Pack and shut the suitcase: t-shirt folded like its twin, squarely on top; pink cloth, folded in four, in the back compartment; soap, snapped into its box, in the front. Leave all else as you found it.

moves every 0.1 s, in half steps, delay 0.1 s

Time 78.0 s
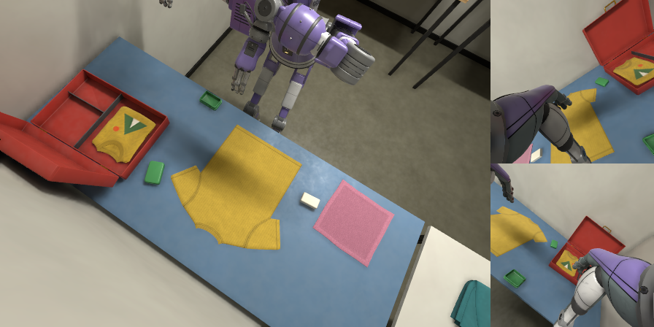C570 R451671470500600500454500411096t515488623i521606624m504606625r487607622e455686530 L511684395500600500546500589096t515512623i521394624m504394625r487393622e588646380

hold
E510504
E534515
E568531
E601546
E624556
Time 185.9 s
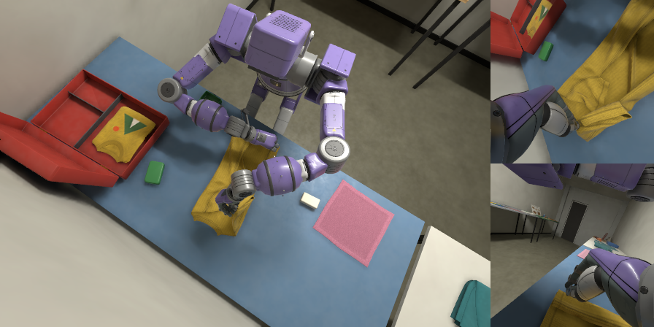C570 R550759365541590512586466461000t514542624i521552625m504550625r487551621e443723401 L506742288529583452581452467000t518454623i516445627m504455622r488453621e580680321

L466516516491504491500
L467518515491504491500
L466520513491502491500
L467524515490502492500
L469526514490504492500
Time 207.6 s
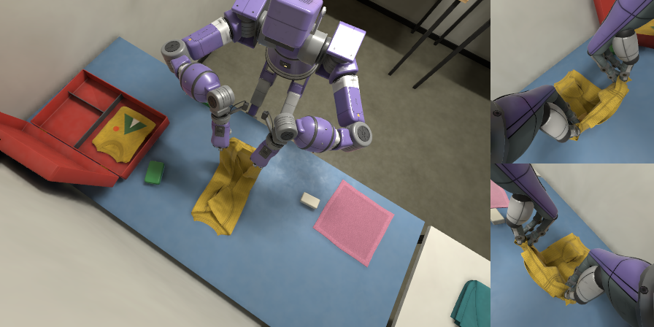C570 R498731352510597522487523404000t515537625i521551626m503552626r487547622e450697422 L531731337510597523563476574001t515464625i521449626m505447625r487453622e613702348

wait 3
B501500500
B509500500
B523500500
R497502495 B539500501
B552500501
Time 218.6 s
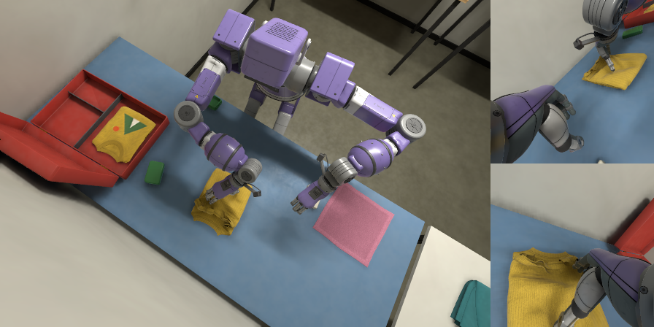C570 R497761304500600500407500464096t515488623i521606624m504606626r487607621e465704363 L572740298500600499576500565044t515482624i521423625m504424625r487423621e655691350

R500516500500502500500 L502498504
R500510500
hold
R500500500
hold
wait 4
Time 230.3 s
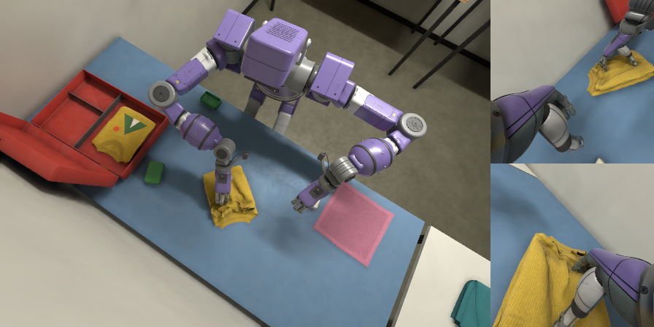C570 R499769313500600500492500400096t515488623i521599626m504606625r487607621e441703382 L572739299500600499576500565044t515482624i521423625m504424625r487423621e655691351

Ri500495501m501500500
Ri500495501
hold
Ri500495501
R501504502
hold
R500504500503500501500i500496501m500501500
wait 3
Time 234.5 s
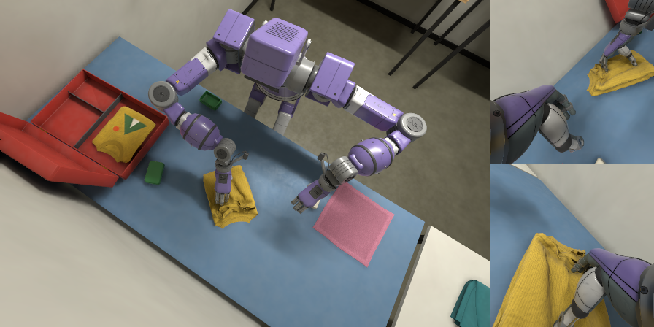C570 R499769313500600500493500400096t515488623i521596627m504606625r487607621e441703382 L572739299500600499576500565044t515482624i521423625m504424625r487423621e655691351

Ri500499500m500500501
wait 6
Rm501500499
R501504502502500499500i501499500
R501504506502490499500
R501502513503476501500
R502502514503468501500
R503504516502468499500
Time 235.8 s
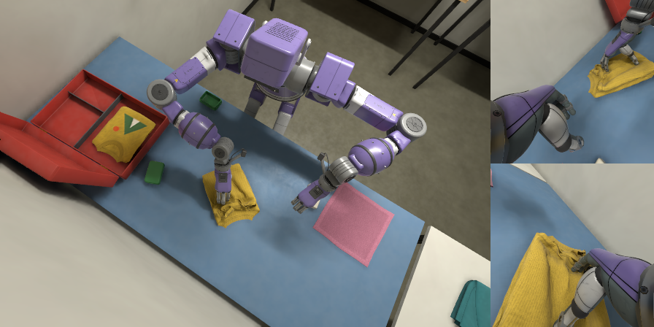C570 R499769315500600500504500400096t515488623i521597626m504607625r487607621e440703383 L572739299500600499576500565044t515482624i521423625m504424625r487423621e655691351

R503504516502468499500i500497501
R501502517502468499500m500499501
R503502516503468501500
R504504518503466501500
R504504518502468499500
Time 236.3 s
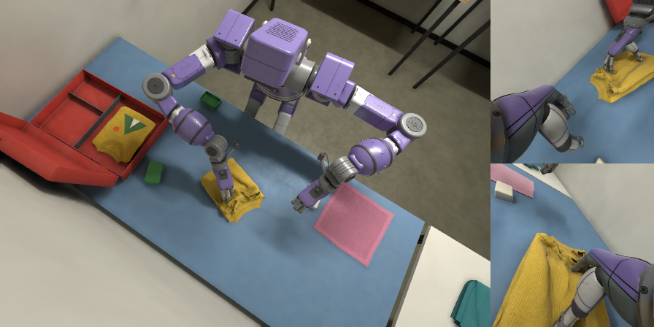C570 R500769319499600500532500405096t515488623i521596627m504607625r487607621e436700388 L572739299500600499576500565044t515482624i521423625m504424625r487423621e655691351

R501504517502468499500
R501504517503468501500i500498500
R503504516503466501500
R503504516503466501500i500499500
R503502516502468499500
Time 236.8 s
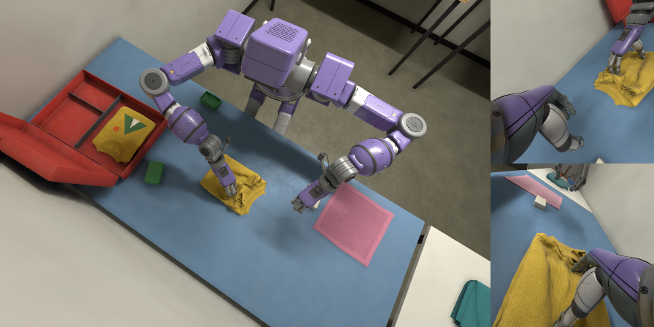C570 R501769323499600500558500418096t515488623i521596626m504606625r487607621e434696390 L572739299500600499576500565044t515482624i521423625m504424625r487423621e655691351

R501504517503468501500
R500504515503468501500
R502504514503466501500
R502502514503468501500i500498501
R502502510501478502500
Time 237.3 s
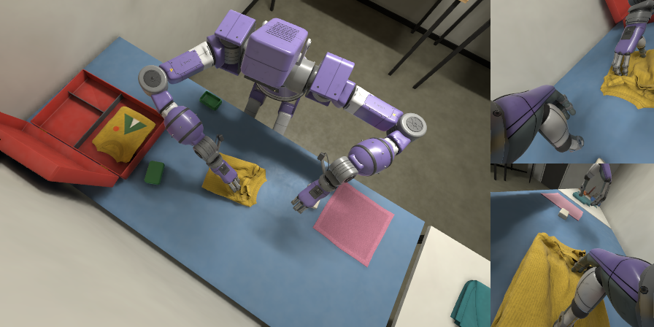C570 R501769327500600499578500438096t515488623i520597626m504606625r487607621e434693390 L572739299500600499576500565044t515482624i521423625m504424625r487423621e655691351

hold
R498504501503498501500
R498504501i501499500
Ri501500500
Ri501501499
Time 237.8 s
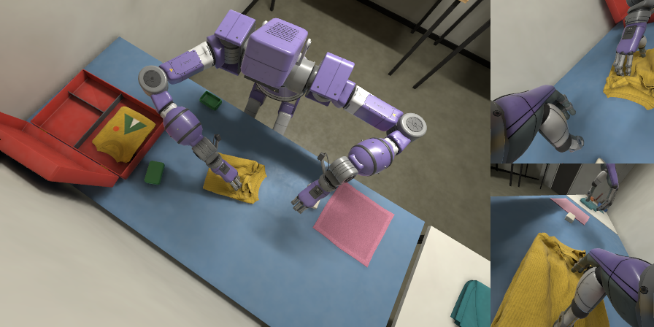C570 R502769328500600499583500444096t515488623i520596627m504606626r487607621e434693390 L572739299500600499576500565044t515482624i521423625m504424625r487423621e655691351

Ri501502499
hold
Rm501500500
hold
Ri500499500
Ri500498501
hold
Ri500497501m501499500
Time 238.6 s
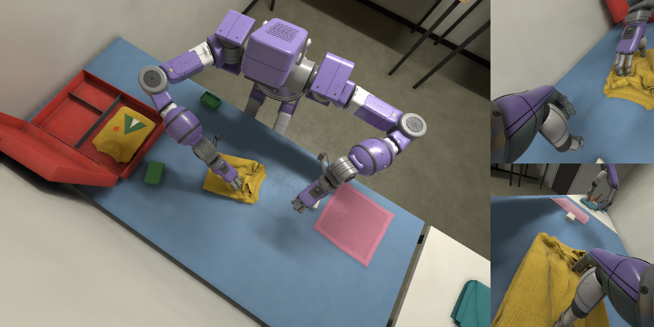C570 R502769328500600499582500443096t515488623i521598626m504607625r487607621e434693390 L572739299500600499576500565044t515482624i521423625m504424625r487423621e655691351

hold
hold
Ri500499500m500499500
hold
hold
hold
hold
Ri499499500
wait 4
Ri500498501m501500500
hold
hold
Ri501498500
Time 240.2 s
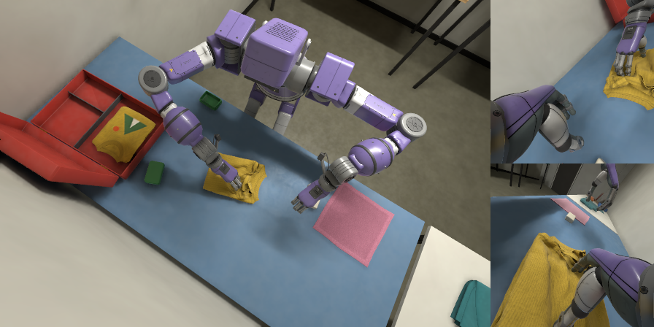C570 R502769328500600500583500444096t515488623i521596627m504606625r487607621e434693390 L572739299500600499576500565044t515482624i521423625m504424625r487423621e655691351

Ri501499500m500500501
Ri501500500
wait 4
Ri500500499m500500499
hold
Ri500501499
Ri500499501
hold
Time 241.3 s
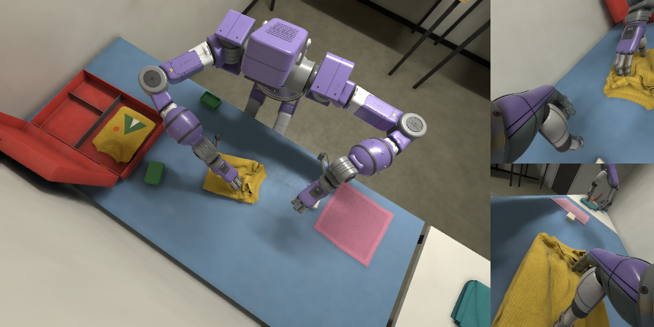C570 R502769328500600500583500443096t515488623i521598625m504607625r487607621e434693390 L572739299500600499576500565044t515482624i521423625m504424625r487423621e655691351

Ri500497501
hold
Rm500499501
Ri500499500
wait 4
Ri501498500
Ri501498501
Ri501497501
Ri500497501
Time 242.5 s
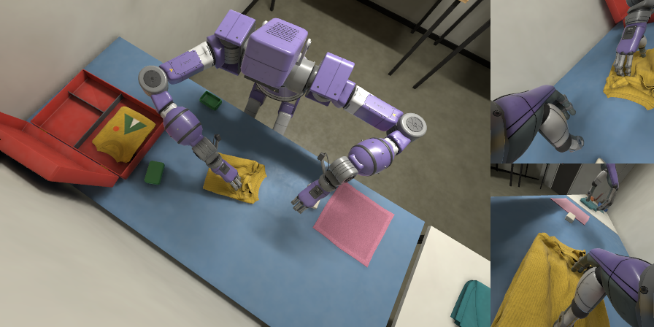C570 R502769328500600500583500444096t515488623i521597626m504606625r487607621e434693390 L572739299500600499576500565044t515482624i521423625m504424625r487423621e655691351

hold
hold
Ri500498500
Ri500499500
hold
Rm501500500
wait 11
Rm500499500
hold
hold
hold
hold
hold
hold
hold
hold
hold
hold
Rm500500501
hold
hold
hold
Rm500500499
hold
Ri500498500
Rm501500500
R501504502503490501500
R501504502503476501500i500497501
R502502504503468501500
R502502505503464501500i500497501
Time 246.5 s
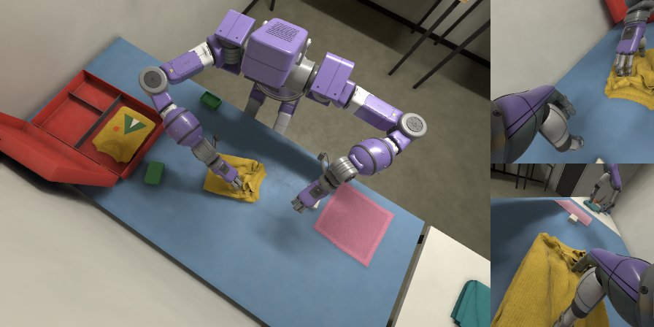C570 R502769328500600500586500450096t515488623i521596626m504606625r487607621e434695390 L572739299500600499576500565044t515482624i521423625m504424625r487423621e655691351

R504504505501464502500
R504504505501464502500
R504504505503464501500i500499500
R504502505503464501500m500500501
R504504505501464502500
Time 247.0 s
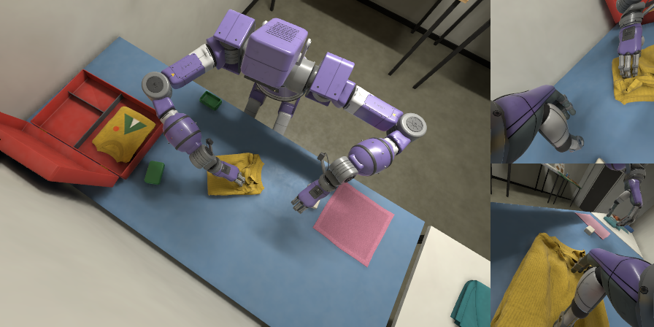C570 R502769329500600500597500478096t515488623i520595627m504606625r487607621e436699387 L572739299500600499576500565044t515482624i521423625m504424625r487423621e655691351

R504504505501464502500i501500500
R502502505503464501500m501501500
R502504505503464501500
R502504505501464502500
R504502505501464502500
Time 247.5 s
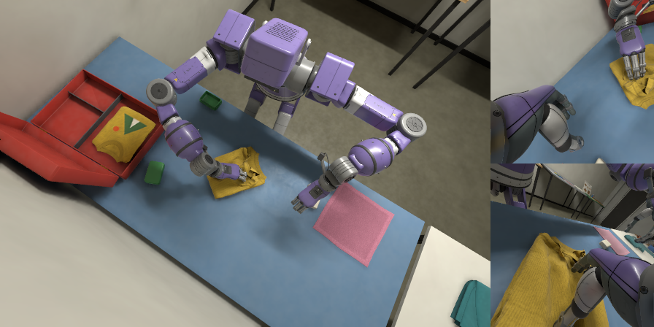C570 R503769330500600500600500509096t515488623i521596626m504606626r487607621e440703383 L572739299500600499576500565044t515482624i521423625m504424625r487423621e655691351

R504502505501464502500
R504504505501464502500
R504504505502464504500
R502502505502464504500
R502502505501464502500
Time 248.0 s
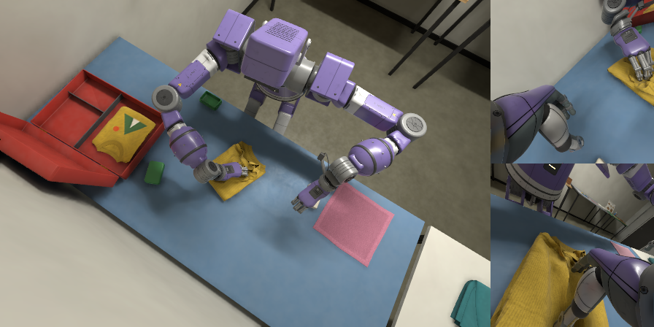C570 R504769331500600500592500538096t515488623i521596626m504606626r487607621e445704378 L572739299500600499576500565044t515482624i521423625m504424625r487423621e655691351

R502502505501462502500
R503502503499464503500m500501499
R503502503499464503500
R502502504499482503500
R501502502501506502500
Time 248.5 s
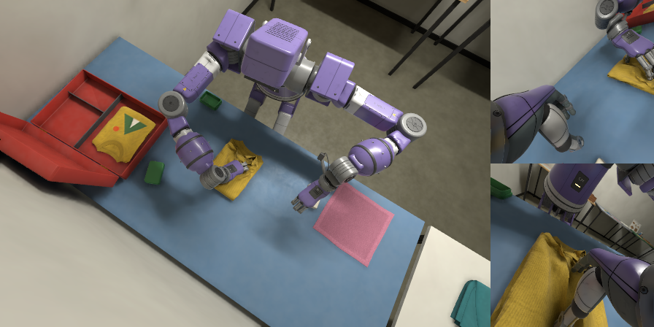C570 R505769332500600499576500565096t515488623i521596626m504606625r487607621e451705373 L572739299500600499576500565044t515482624i521423625m504424625r487423621e655691351

R498502501501526502500
R500502500501532502500
R500502500499534503500m500500501
R500502500498532501500i499499500
R499502498500522500500
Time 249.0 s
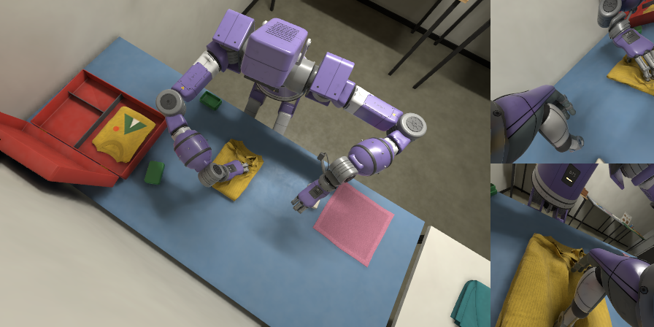C570 R505769332499600500586501551096t515488623i521596626m505607625r487607621e448706376 L572739299500600499576500565044t515482624i521423625m504424625r487423621e655691351

hold
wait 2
Rm499498500
Ri499499500
hold
Rm499498501
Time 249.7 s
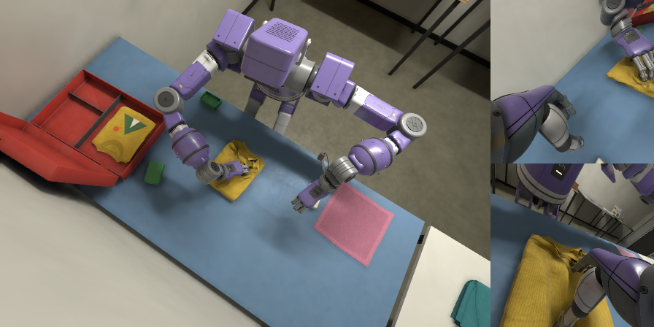C570 R505769332500600500591500543096t515488623i520595626m504607625r487607621e446706378 L572739299500600499576500565044t515482624i521423625m504424625r487423621e655691351

hold
Ri499499501
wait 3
Ri500501499
R500502500499502503500i500502499
Ri500504499
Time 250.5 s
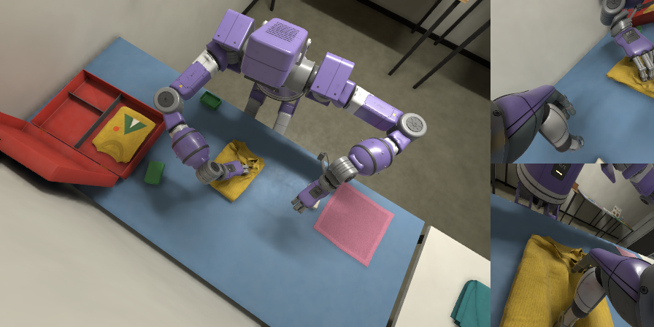C570 R505769332500600500590500543096t515488623i520595627m504607626r487607621e446706378 L572739299500600499576500565044t515482624i521423625m504424625r487423621e655691351

hold
Ri500503499
Rm500498500
hold
Ri501502500
Ri501501500
Ri501500500
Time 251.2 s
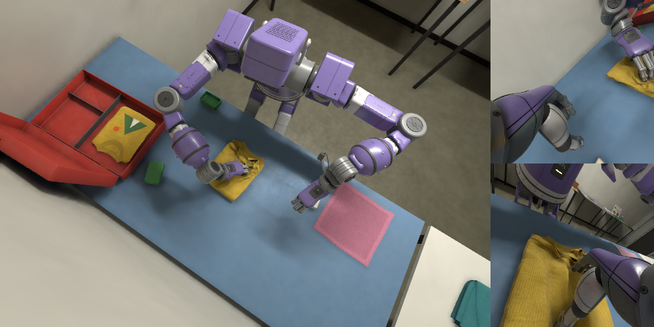C570 R505769332499600500591501542096t515488623i521599626m504606625r487607621e446706378 L572739299500600499576500565044t515482624i521423625m504424625r487423621e655691351

Ri500499500
Rm500499500
Ri500499500
R499502498
Ri500498500
Ri500498501
Ri500496501
hold
Ri499496501
hold
Rm499499501
hold
Ri500498500
Ri500499500
hold
hold
Ri500499500
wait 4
Rm500500499
hold
hold
Ri500498500
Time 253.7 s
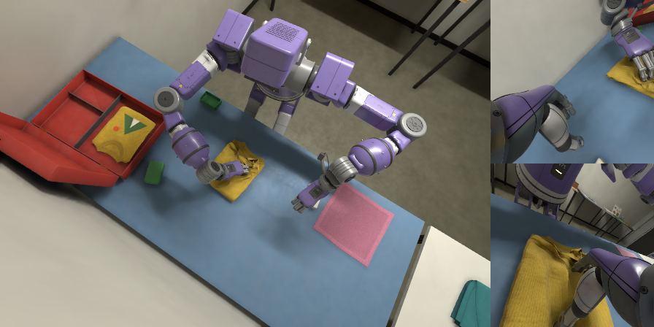C570 R505769332499600500591500542096t515488623i521597626m504607625r487607621e446706378 L572739299500600499576500565044t515482624i521423625m504424625r487423621e655691351

Ri500497501
Rm500499501
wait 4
R499494498500502500500i500499500 L492502501t500506500i500495500m500494500r500495500
R499486498500504500500m499500500 L483502501t500509500i500492500m500492500r500492500
R501476497501506502500 L475504503
R501470497499506503500i500503499 L470504502t500504500
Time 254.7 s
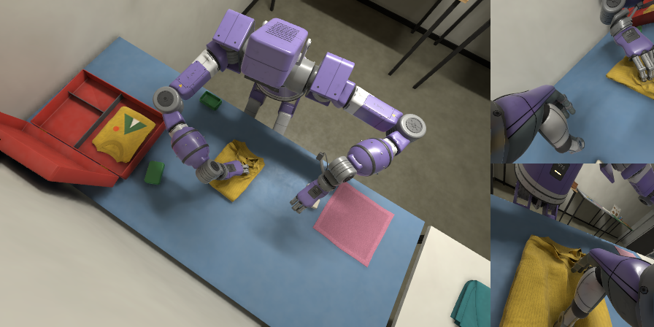C570 R505768332500600500591500541096t515488623i521595627m504606625r487607621e445705378 L571740299500600499576500565053t515487624i521419625m504419626r487419621e655691350

R501470497498506501500i500509498 L469504503r500499500
R499472498500508500500i500510498m501500500e490480507 L469504503
R497476499500512500500 L469504505503500501500
R493476499500516500500 L469502503503502501500
R491478500500518500500 L469502503504502500500
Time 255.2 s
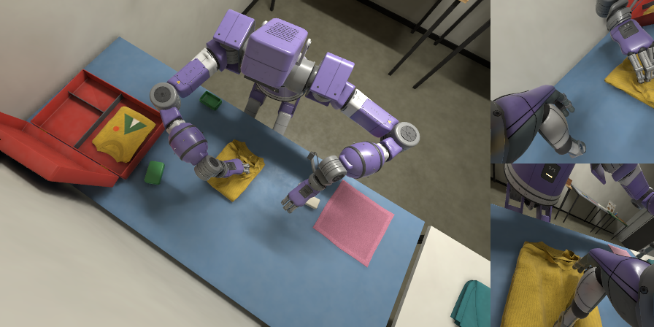C570 R505761331499600499594501534096t515488623i521605624m504606625r487607621e443701379 L563741300500600500576500565060t515491624i521416625m504416625r487415621e650695344

R488478499500522500500 L467502504506502499500
R484478499500526500500 L469502503509502500500
R482476499499532498500 L468500502510504502500
R480480500502534499500 L470500501512504501500
R478484501502536499500e477482530 L468502502512504501500
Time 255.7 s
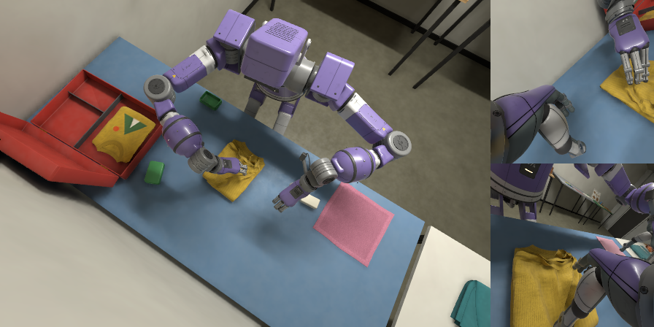C570 R502755331499600499599501514096t515488623i521605625m504606625r487607621e438698385 L555741301500600506577496563060t515491624i521416625m504416625r487415621e644699337

R478488499500536500500 L470502501512504501500
R478488499500538500500 L470502502512504501500
R480492500500538500500 L470502502510504502500
R482494499500538500500 L469502503510504502500
R483496497500536500500 L469504503507504501500
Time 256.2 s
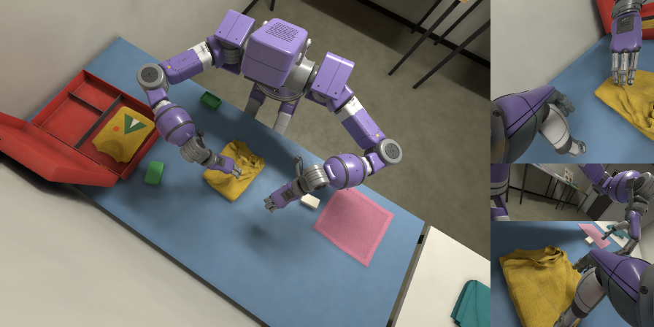C570 R496751331499600500598501481096t515488623i521605625m504606625r487607621e432695393 L547741302499599517580491560060t515491624i521416625m504416625r487415621e637703331

R485498496498536501500e488484523 L466504502506502499500
R485498496498536501500e488482523 L464504503504502500500
R485498496498534501500 L464504503
R484498494498534501500 L467506504503500501500e473504484
R484496494498532501500 L467504504
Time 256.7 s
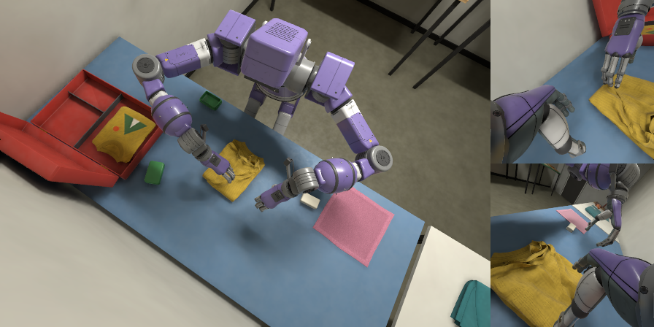C570 R492751330499600500587501450096t515488623i521605625m504606625r487607621e429691400 L538742303499598522581488557060t515491624i521416625m504416625r487415621e629706326

R484498494498532501500 L467504504
R485500496500532500500 L467506504
R486498493500532500500 L467506504497500499500
R486498493500532500500 L467506504
R486500493498532501500 L467506504496500500500
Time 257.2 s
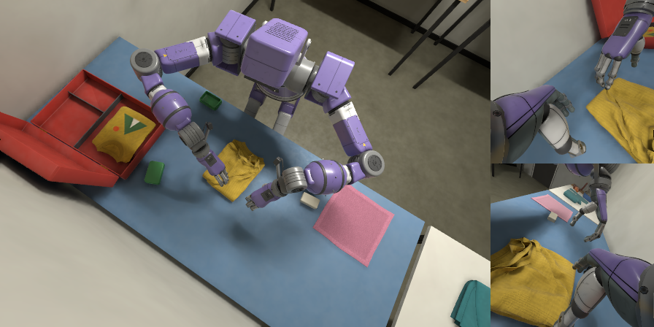C570 R488750329498600500569501428096t515488623i521605625m504606625r487607621e427689403 L529744304499597522581488557060t515491624i521416625m504416625r487415621e622707323

R487500495500530500500 L471508504
R489500494500530500500e499492503 L471508504496498502500
R489498496501530497500 L471508504
R489498496501532497500 L471508504497498499500
R490500498501530497500 L474508505497500499500
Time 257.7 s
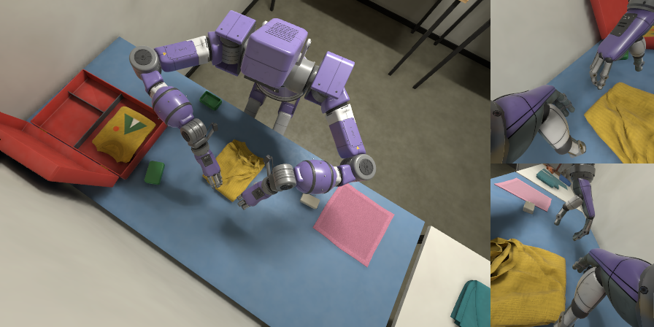C570 R485750327498600500547501412096t515488623i521605625m504606625r487607621e427688405 L521746305499598520581490558060t515491624i521416625m504416625r487415621e615709320

R492502497503530497500 L476508504497500499500
R492502497503532497500 L477510502
R492502497504532494500 L477510502
R492504497504530494500 L477510504498500501500
R492506497504530494500 L479510503
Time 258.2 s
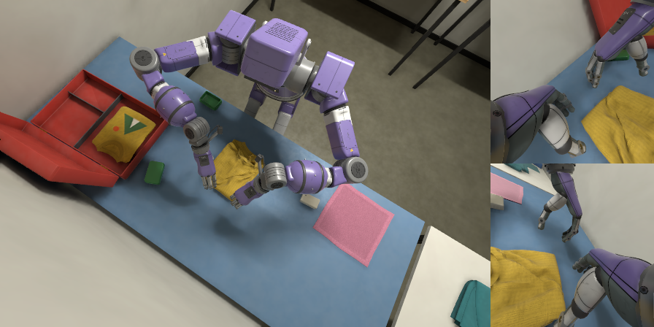C570 R483750326502600502521502402096t515488623i521605625m504606625r487607621e427690405 L515748305499598518580490559060t515491624i521416625m504416625r487415621e609711319

R493506499504532494500 L479510503
R493508499504532494500e502502495 L478512501
R493508499506532493500 L479512503
R495508498504528494500 L484512503
R495508498504526494500 L486512502
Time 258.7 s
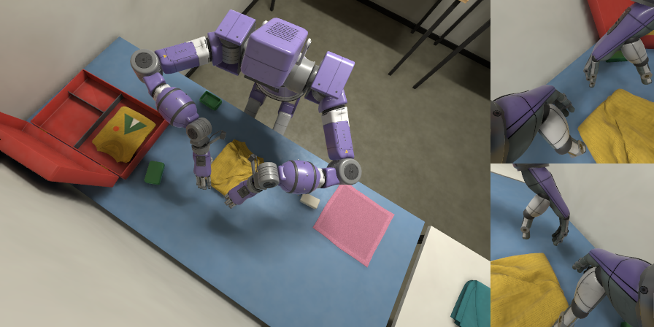C570 R481752326509599504493505400096t515488623i521605625m504606625r487607621e427691404 L510751306499598518580490559060t515491624i521416625m504416625r487415621e604713318

R496508500504524494500 L486510502
R496508500504522494500 L487508501503500501500
R497508499502520495500 L489508501
R497506499503518497500 L491508500
R498504501503516497500 L492508501
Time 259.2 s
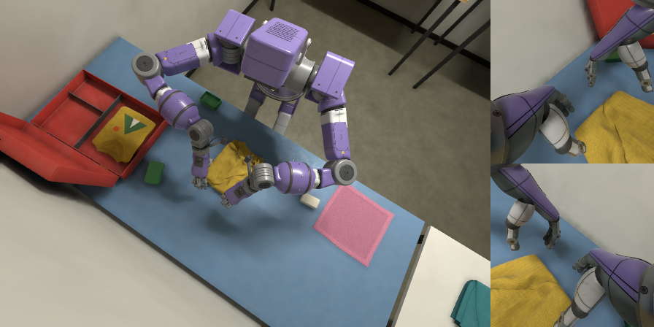C570 R480754326516599505473509404096t515488623i521605625m504606625r487607621e428693402 L506753306499598519580490559060t515491624i521416625m504416625r487415621e601714318

R498504501501512497500 L494506501
R500504500501510497500 L496504500
R500504500502508499500 L496502502
L498502501
hold
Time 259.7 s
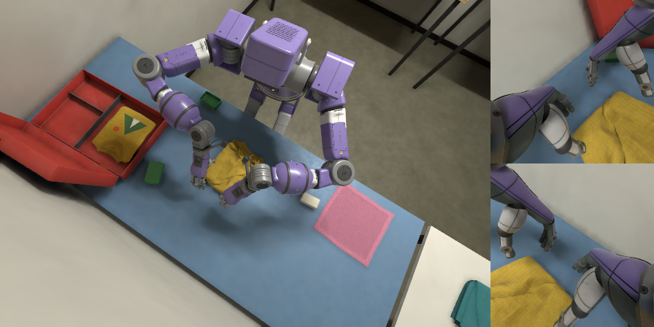C570 R480755326518598504463511408096t515488623i521605625m504606625r487607621e428694401 L505755307499598519580490559060t515491624i521416625m504416625r487415621e600715318

hold
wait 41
R500504500t500504501i500499500m500499500r500499500 L500504500t500498500i500501500m500501500r500501500
R503508501t500512502i500493501m500493500r500493500 L498508501t500497500i500502500r500504500
R503514501t500517501i500488500m500488500r500488500 L498514501t501487499i499507500m500504499
R502516499t500514500m500488500r500488500e501502497 L497518503t500499500i500501500m500501500e497500499
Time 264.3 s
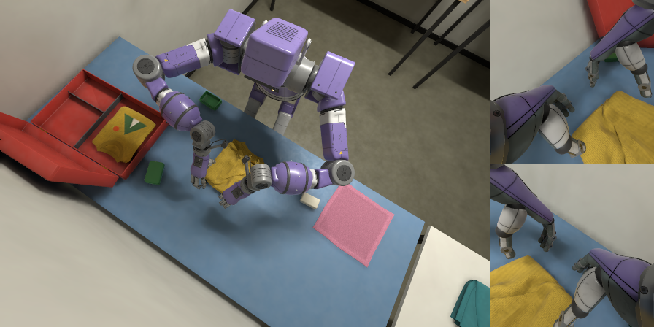C570 R480756326518598505462511408095t515492624i521600626m504604625r487605622e428695401 L505755307499598519580490559058t515490624i521416625m504417625r487416621e600716318

R500520500498500501500t500511500i500496498m500488500r500488500e498502501 L497520503499500498500t500489499i500507500m500505500
R500520500t500506500i500494499m500488500r500488500 L498522501t499504500i500499500m500501500
R500522500t500507500i500489500m500488500r500488500 L498522501t500503500
R502522499500498500500t500510500i500495501m499500500r500496500 L499524503i500498500m500499500
R502524499t500502500i500499500m500499500r500499500 L499522503
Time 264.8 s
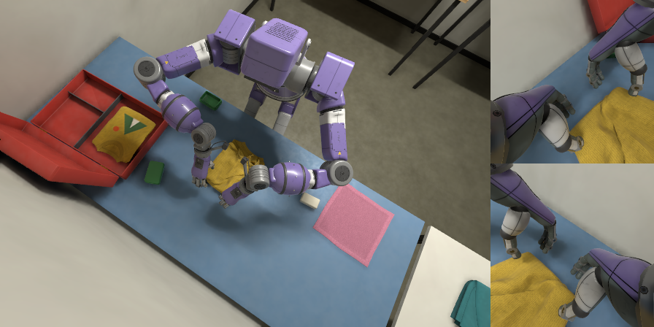C570 R480760326518598504462510408060t515510624i521586625m504584625r488585622e429696400 L504761307500598518580489559049t515484624i521420625m504420625r487419621e599717319

R500524500i500499500m500499500r500498500 L500524500
R498522501t501509499i500492499m500494499 L500522500
R500522500t500499500i500499500m500498500r500498500 L500522500
R500522500t500503500i500498500m500498500r500497500 L500522500
R500520500t499495500r500499500 L500520500
